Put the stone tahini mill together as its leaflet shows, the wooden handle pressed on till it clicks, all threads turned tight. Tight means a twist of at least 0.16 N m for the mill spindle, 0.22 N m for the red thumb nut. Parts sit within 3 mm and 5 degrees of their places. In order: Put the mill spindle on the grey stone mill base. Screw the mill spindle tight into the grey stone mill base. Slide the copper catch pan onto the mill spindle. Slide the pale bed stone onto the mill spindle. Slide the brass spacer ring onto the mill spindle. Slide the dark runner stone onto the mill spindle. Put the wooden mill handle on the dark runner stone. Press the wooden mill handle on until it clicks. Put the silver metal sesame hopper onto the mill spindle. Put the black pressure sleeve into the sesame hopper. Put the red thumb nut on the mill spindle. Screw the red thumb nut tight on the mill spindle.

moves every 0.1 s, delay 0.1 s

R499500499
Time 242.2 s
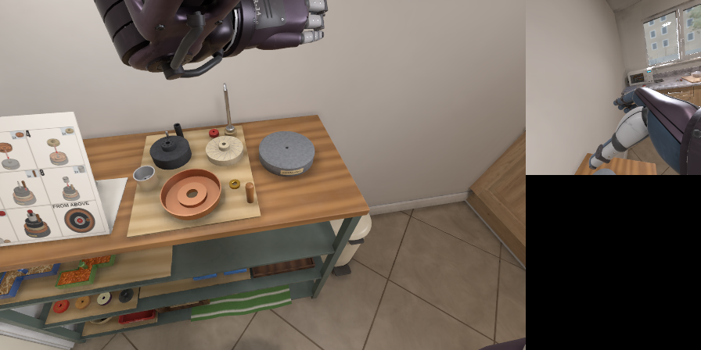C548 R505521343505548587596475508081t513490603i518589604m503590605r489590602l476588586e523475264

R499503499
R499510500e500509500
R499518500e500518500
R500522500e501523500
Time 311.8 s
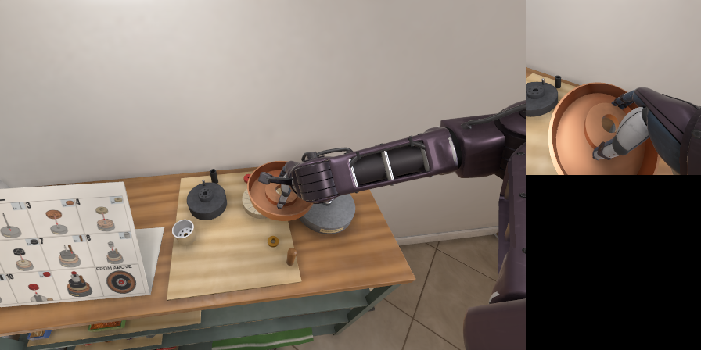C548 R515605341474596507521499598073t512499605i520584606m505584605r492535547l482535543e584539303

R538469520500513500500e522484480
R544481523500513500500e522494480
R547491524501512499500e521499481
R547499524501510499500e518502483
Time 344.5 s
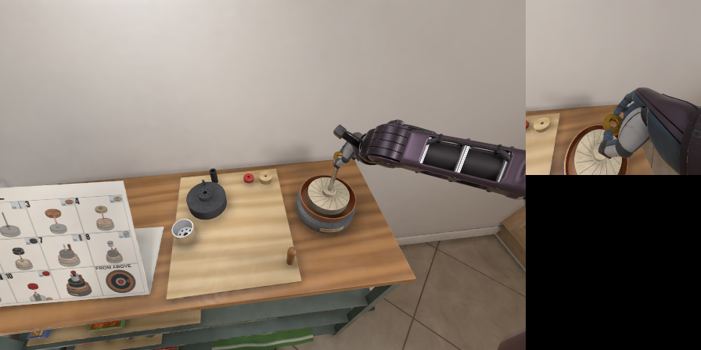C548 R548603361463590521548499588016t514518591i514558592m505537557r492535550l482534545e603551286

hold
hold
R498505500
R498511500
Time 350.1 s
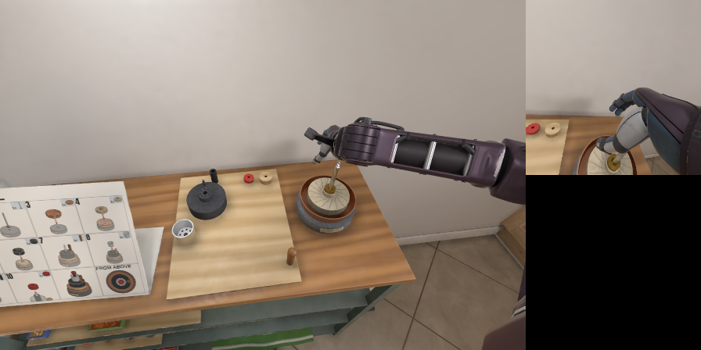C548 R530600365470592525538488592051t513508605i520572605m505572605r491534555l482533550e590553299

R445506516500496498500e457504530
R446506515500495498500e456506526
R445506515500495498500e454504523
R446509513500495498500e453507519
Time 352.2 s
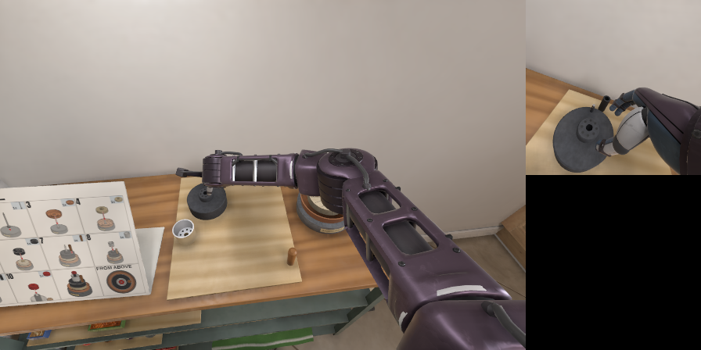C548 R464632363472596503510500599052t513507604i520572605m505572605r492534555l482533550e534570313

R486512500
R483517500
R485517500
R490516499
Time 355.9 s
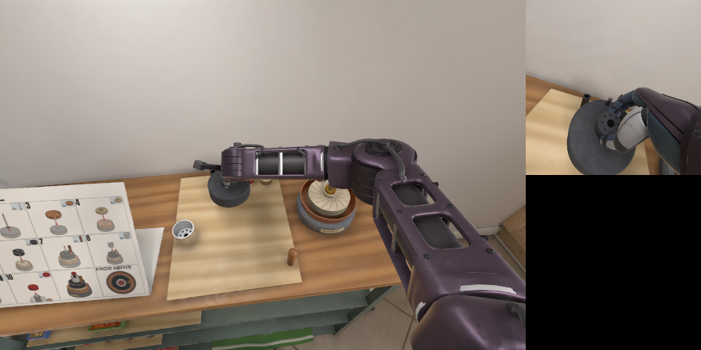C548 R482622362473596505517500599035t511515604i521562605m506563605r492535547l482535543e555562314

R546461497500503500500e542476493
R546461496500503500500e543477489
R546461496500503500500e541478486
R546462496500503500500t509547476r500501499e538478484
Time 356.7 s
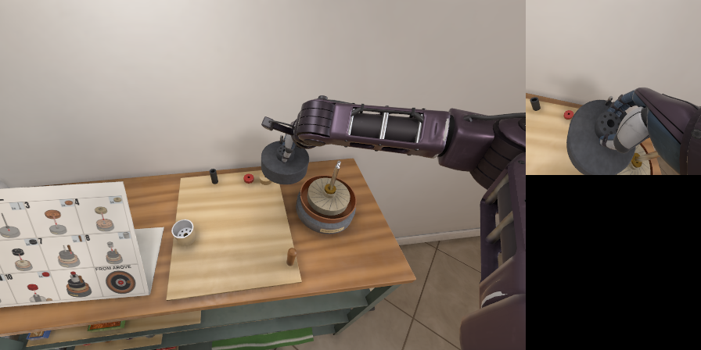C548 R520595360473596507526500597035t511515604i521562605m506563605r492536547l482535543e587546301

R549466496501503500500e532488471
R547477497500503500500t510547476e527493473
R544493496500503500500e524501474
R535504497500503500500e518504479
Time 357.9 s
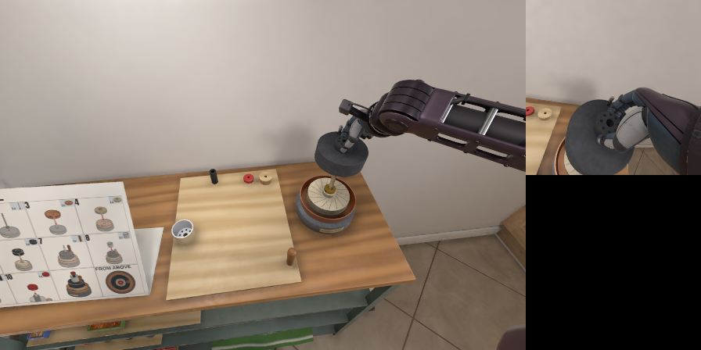C548 R549589360474596509532501595035t515515605i521563605m506562605r492536547l482535543e602544286

hold
hold
R499495497
hold
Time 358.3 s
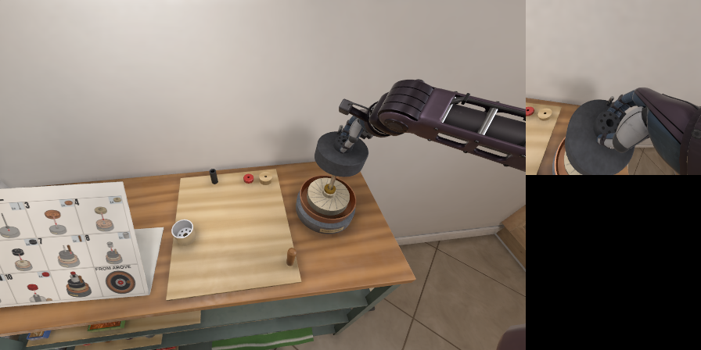C548 R549589359474596509532501595035t515515605i521563605m506562605r492536547l482535543e602544286

R499495497
hold
Rt505547476
hold
R500498498
R501503498
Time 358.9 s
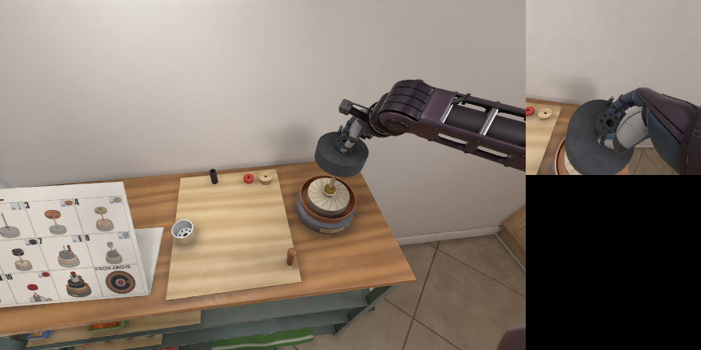C548 R549589359474596509532501595035t514515605i521563605m506562605r492536547l482535543e602544286

R502508498
R501510498
R499510498
R498510498
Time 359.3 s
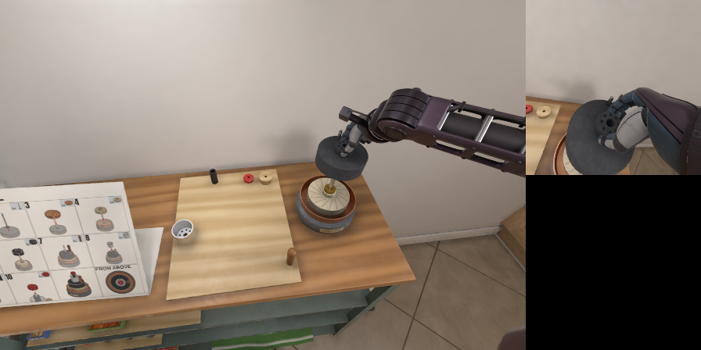C548 R550594359473596508533501595035t513515605i521563605m506562605r492536547l482535543e602546286

R498514498
R499519498
R499526498
R499533498501500500500
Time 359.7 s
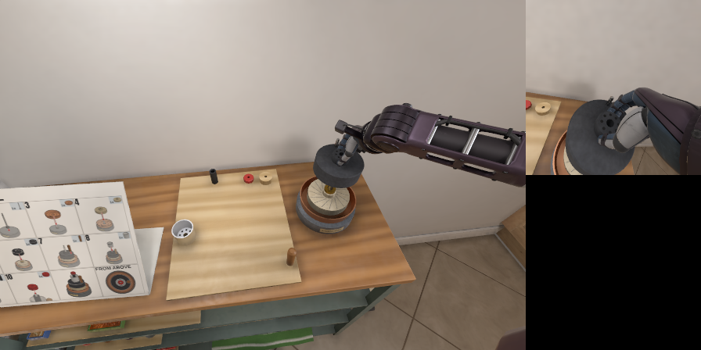C548 R549603360474596509532501595035t513515605i521563605m506562605r492536547l482535543e601550286

R499536498
R499534498e495514504
R500526498e495510504
R499517497e497507502
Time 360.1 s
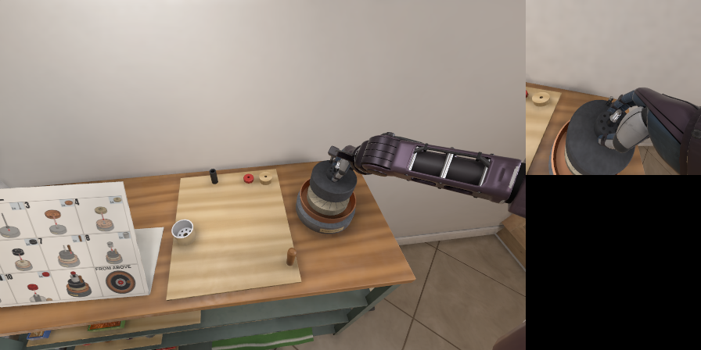C548 R549619360474596509532500595035t513515605i521562605m506562605r492536547l482535543e599556288

R499510498e498506501
R499508498e498503502
R499507498t503527493i498486497m499488497
Rt499500500i500499500m500499500
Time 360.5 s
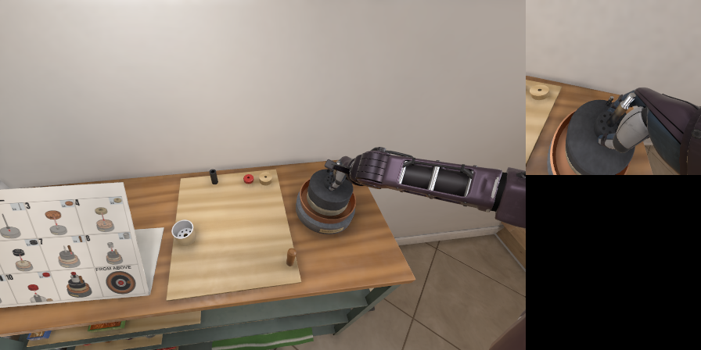C548 R549625360473596509532500595036t514514605i521562605m506562605r492536547l482535543e598558289

R499501498t500498500i500502500m500502500
Rt500496500i500504500m500504500
R499500498t500489499i500510500m500510500r500500501l500500501
Ri499512500m500513500r500498505l500499503
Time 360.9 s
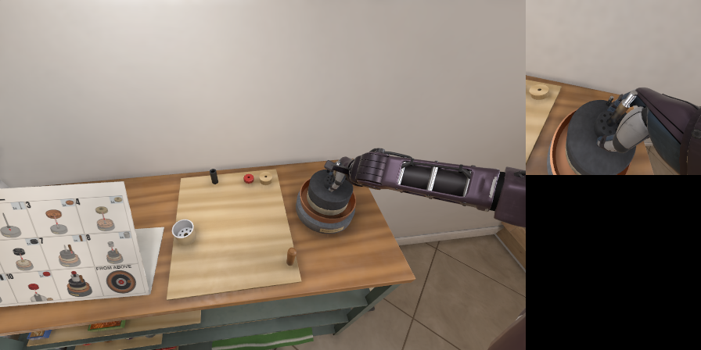C548 R549625360473596509532500595042t514511605i521566606m506565605r492536547l482535543e599558289

Rt499495500i499505500m499513500r500499504
Rt499501500i499499499m499509499l500499504
Rm499505499r500500502l500499503
Rt500503500i500498500l501499503
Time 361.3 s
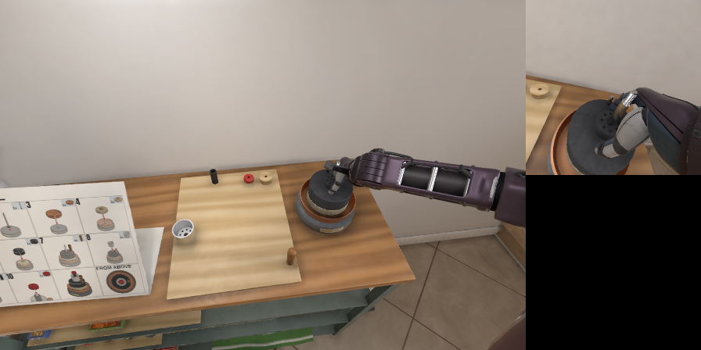C548 R549625360474596509532500595059t513505604i520573605m505579605r492534551l482534547e599558289

Rm500498500r500500502
Rm500495501r500500502
R500500500l500500501
Rm500496501r500500502
Rm500496501
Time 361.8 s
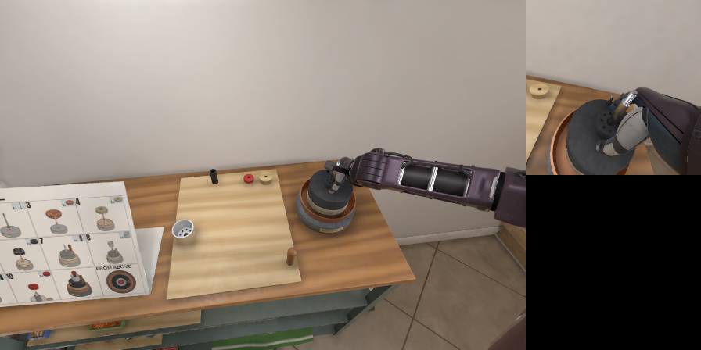C548 R550625360474596509532500595055t513507604i520572606m505577605r492534554l482533550e599558290

hold
hold
R501490498
R504479497t500506500i500495500m500493500
R511469494501498500500t500511500i500490500m500488499
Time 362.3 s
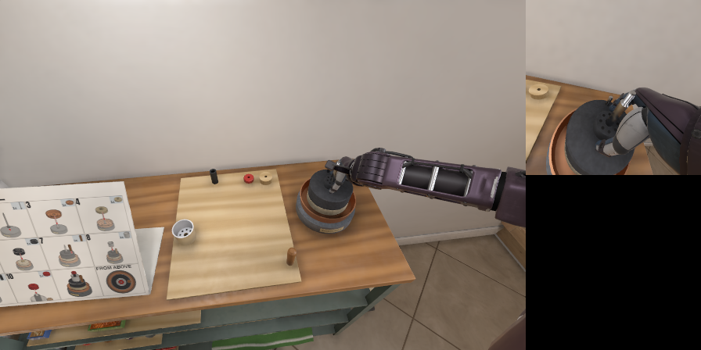C548 R550622360474596509532500595054t513507604i520571606m505574606r492534555l482533550e600556288

R512465492503496499500t500506500i500493500m500491500
R494465495506492499500t500512498i499495499m500494498l500500499
R472469500507488498500t500502500i500497500m500496500l501500500
R461480497507485498500t501512498i499492499m500493499
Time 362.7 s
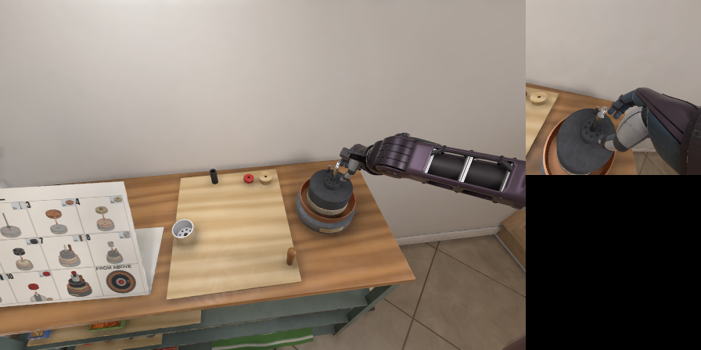C548 R550609359474596513525494597033t513518604i520563605m505564605r492534555l482533550e603552285

R463493489505483498500t503527491i499483496m499485496r500500498l500501498e496496506
R468506479502481497500t500506499i500496499m500497499r500499500l500501500e499499502
R474515473500482497500t499490502i501506501m500504501l500500501
R474521469499481497500l500500501
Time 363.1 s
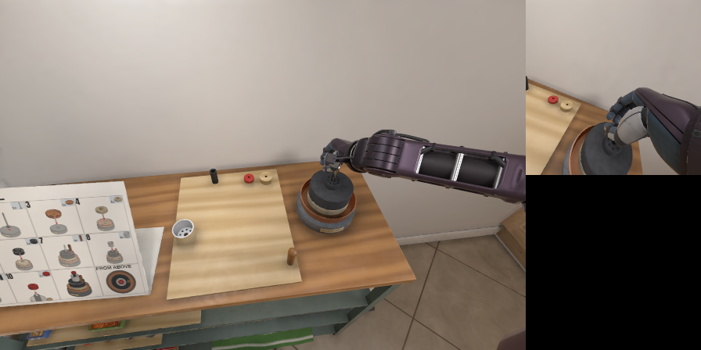C548 R537607353474596512500488599007t514533601i519552603m505554603r492534554l482533549e602552286

R474523469499481496500r500500501
R474523469499481496500
R475523469500482496500
R479523469500482495500
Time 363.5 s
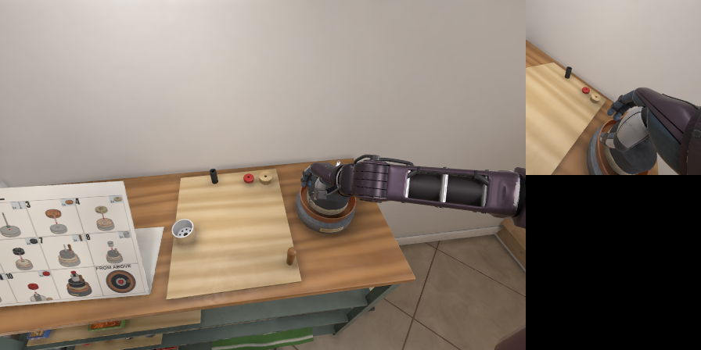C548 R527617340478597504473489596031t513518604i520561605m505561605r492533555l482533550e601556288

R484523468499483493500
R490522468500484490500e494505505
R496521468500486488500e496502504
R500518473500489489500
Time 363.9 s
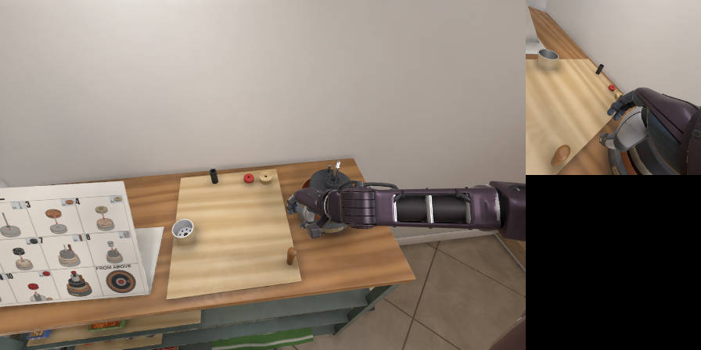C548 R522626327489599500450494587031t513517604i520561605m505561605r492533556l482533550e598559289

R502514480500493491500
R502508488500496494500
R501504493500498497500
R499501497500499499500
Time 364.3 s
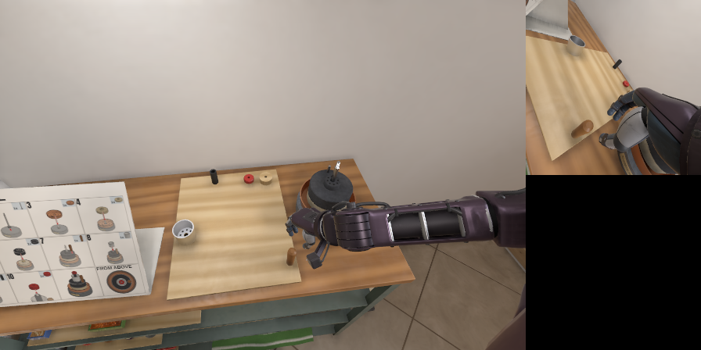C548 R523632320500600500442500582031t513517604i520561605m505561605r492533556l482533550e598561290

R499500499
hold
hold
hold
R493506495
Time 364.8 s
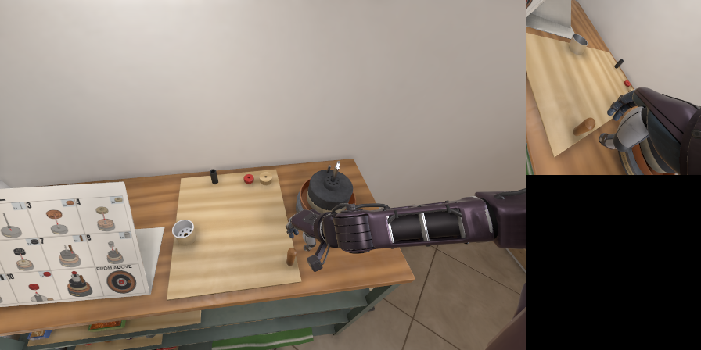C548 R523632320500600500442500581031t513517604i520561605m505561605r492533556l482533550e598561290

R487514491
R487518492
R492518495
R497517497
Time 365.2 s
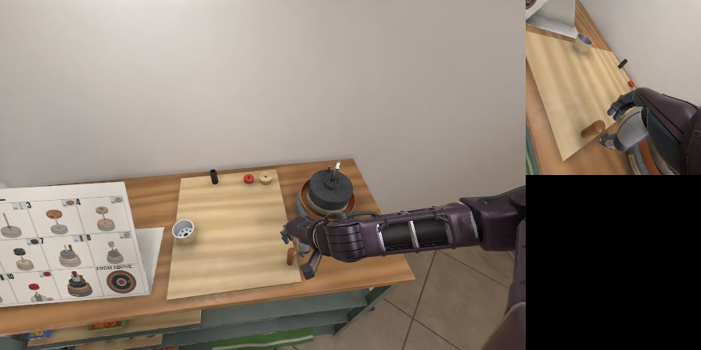C548 R520637317500600500442500581031t513517604i520561605m505561605r492533556l482533550e594566292

R499516498
R499510499
hold
hold
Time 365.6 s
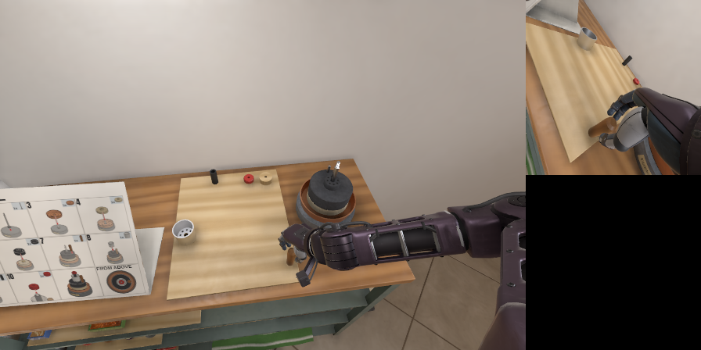C548 R519643317500600500442500581031t513517604i520561605m505561605r492533556l482533550e593569292

Rt500505500i500495500m500496500
hold
Rt500505500i500495500m500496500
Rt500504500i500495500m500496500
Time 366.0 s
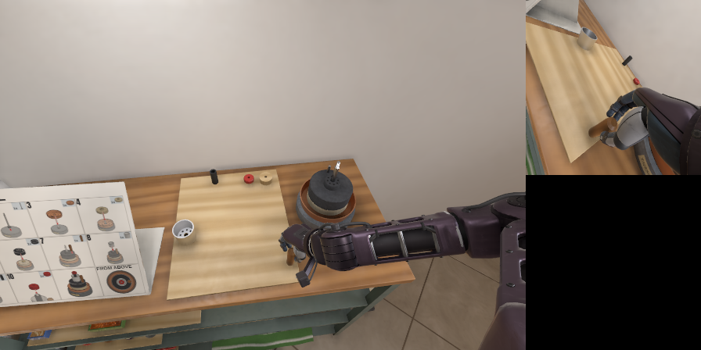C548 R519643317500600500442500581023t513522604i520556605m505557605r492533556l482533550e593569292

Rt500504500i500495500m500496500
Ri500495500m500496500
Rt500499500i499500500m500496500
Rt500502499i499498499m501500500
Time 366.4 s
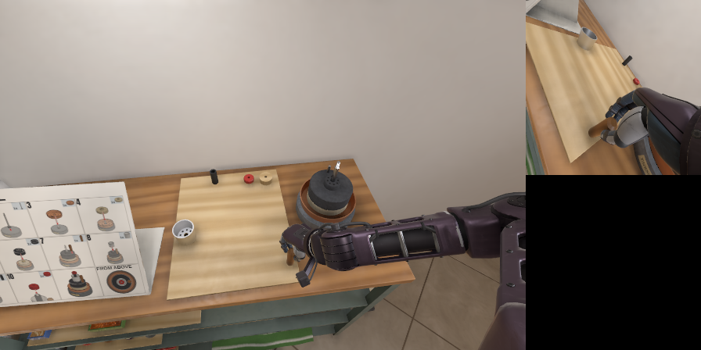C548 R519643317500600500442500581018t513523605i520553606m505554605r492533556l482533550e594569292

Rt501508498i499496499m500499499r500500499
Rt501513496i499494498m500497498r500500497l500500498
Rt501511498
Rl501500498
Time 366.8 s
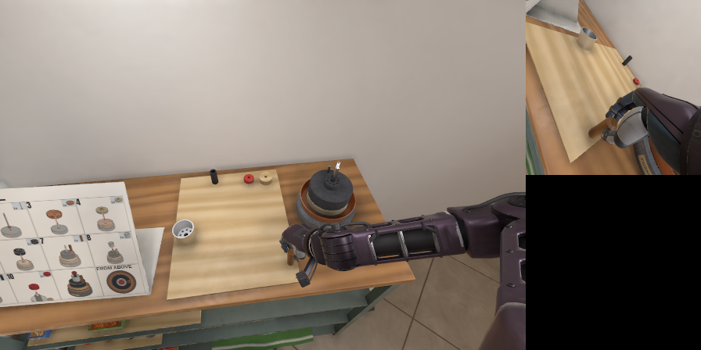C548 R519643317500600500442500581017t513524604i520553605m505553605r492533553l482533548e594569292

Rr500500498l501501498
Rr500500498
Rt501510497i500494498m500496499r500500498l500500498
Rr500500498l500500498
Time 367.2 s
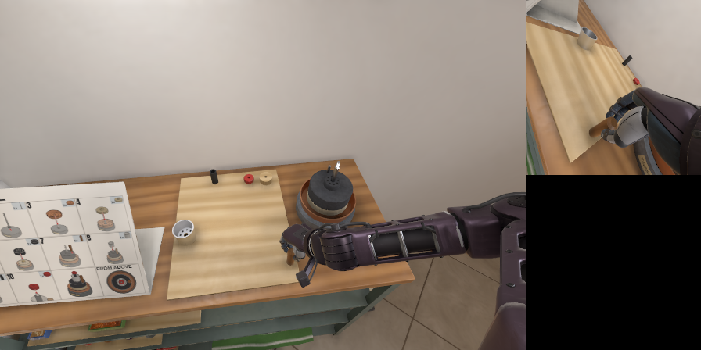C548 R519643317500600500442500581017t513524605i520553605m505553605r492533551l483534546e593569292

R498494502t501511497r500500498
R496484506500499500500i499493498r500500498l500500498
R492475515500497500500m500495498r500501498e497481510
R487471526500495500500l500501499e492476516
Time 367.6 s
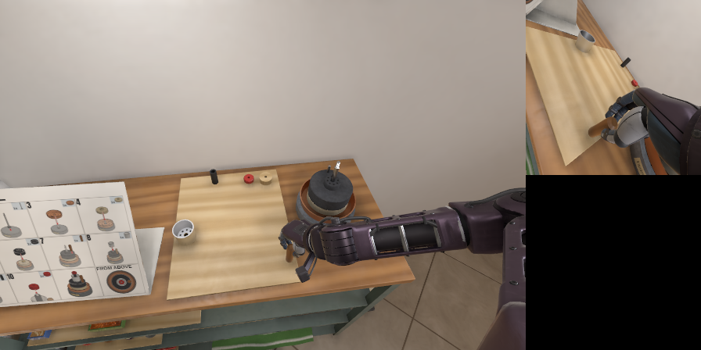C548 R518637320500600500440500580016t513525604i521553605m505553605r492534549l482534544e593565294

R488468535500494500500t501511497l500501499e490471517
R495467540500493500500t501512497r499501499e492468513
R507467541500492499500e497465507
R518470538500491500500t501513496m499494498e503464501
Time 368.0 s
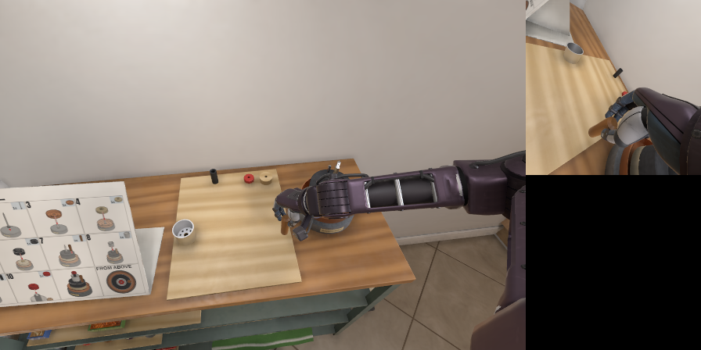C548 R516624335501600500433501574016t513525604i521553605m506553605r492535547l482535543e590552299

R525471537500492500500i498493498r500501499
R527471537500492500500e505477495
R528471537500492500500e505488495
R528473536500492500500
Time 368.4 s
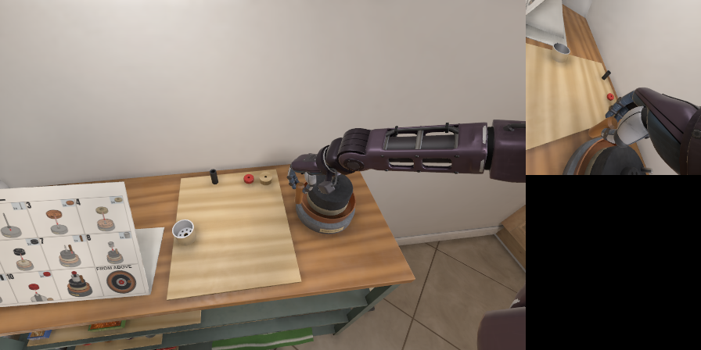C548 R527613351500600500424500565015t513525604i520553605m505553605r492536547l482535543e592542297

R527473536501491499500
R527473536501491500500
R528474534500491500500
R529480532500491500500
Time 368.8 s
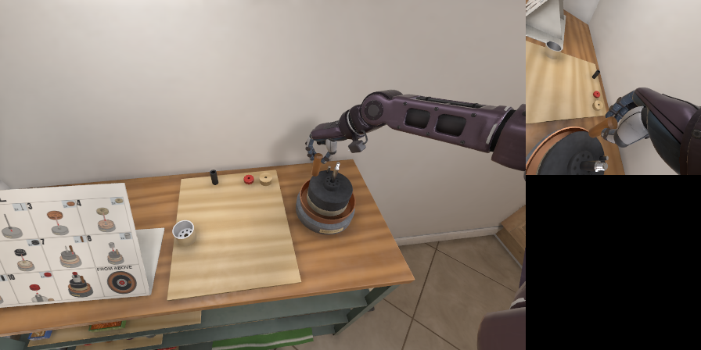C548 R539602367500600500417500556015t513525604i520553605m504553605r492536547l482535543e590544299

R527489525500492500500
R521501514501495500500
R514507505501497499500
R508506501
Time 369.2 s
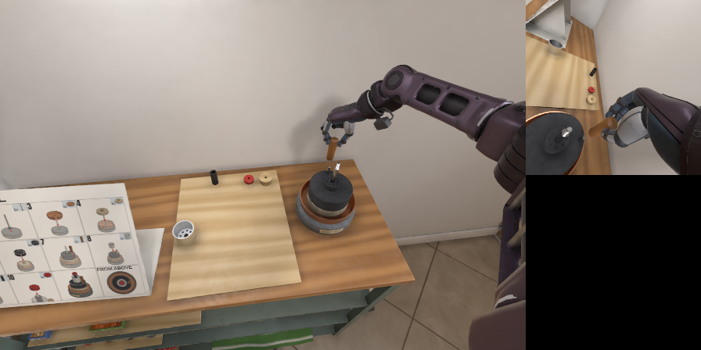C548 R549601374500600500413500549015t513525604i520553605m504553605r492536547l482535543e587547301

hold
R500500499
hold
hold
R498505494
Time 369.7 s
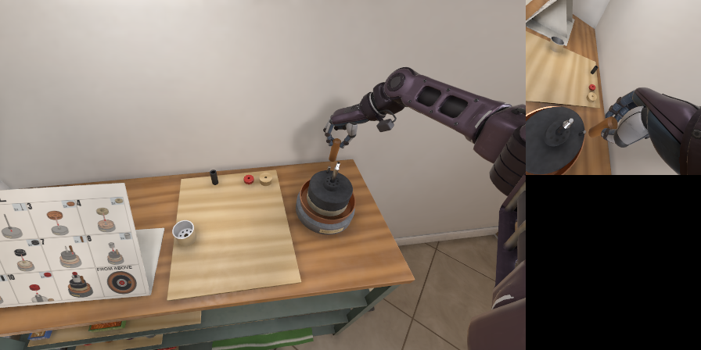C548 R550602374500600500413500548015t513525604i520553605m504553605r492536547l482535543e587548302

R496511491
R496511492t500512496r500501500
R497508495
R498506497
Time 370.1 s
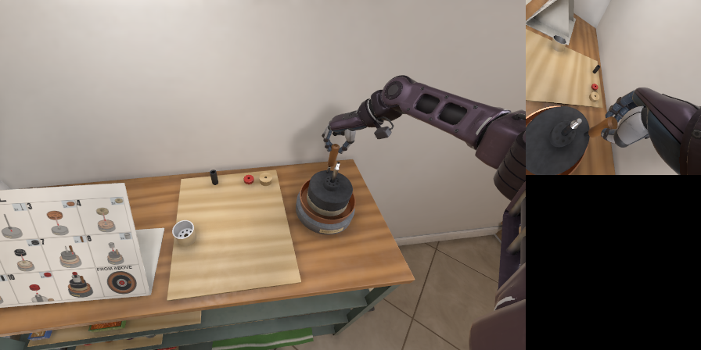C548 R549606372500600500413500549015t513525604i520553605m504553605r492536547l482535543e588549301

R499506498
R499505499
R499505499
hold
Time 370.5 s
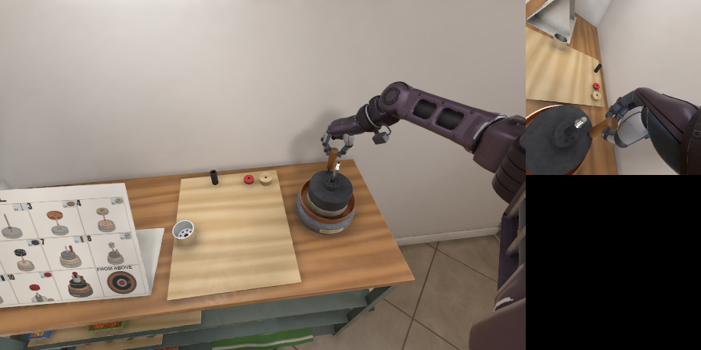C548 R549609372500600500413500549015t512525604i520553605m504553605r492536547l482535543e588551301

hold
hold
R499504499
R500509499
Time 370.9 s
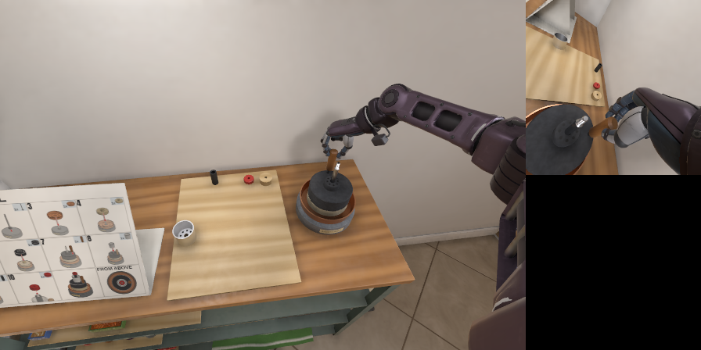C548 R549610372500600500413500549015t512525604i520553605m504553605r492536547l482535543e588551301

R502510498
R505507498
R510504497e503501499
R514502495e506497495
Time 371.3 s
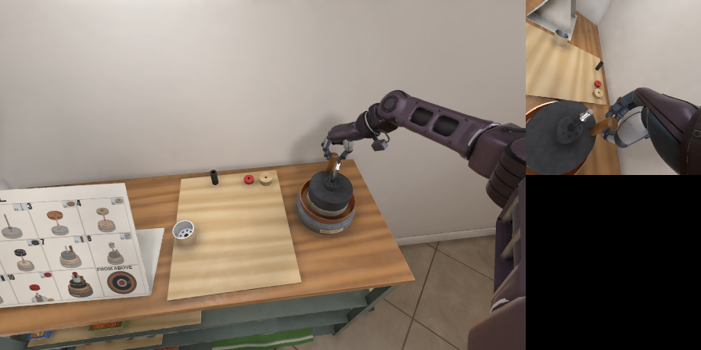C548 R551613372500600500413500549015t512525604i520553605m504553605r492536547l482535543e588552300

R516500492e509500494
R515499490e511500490
R512499488e511500491
R510499487e511497490
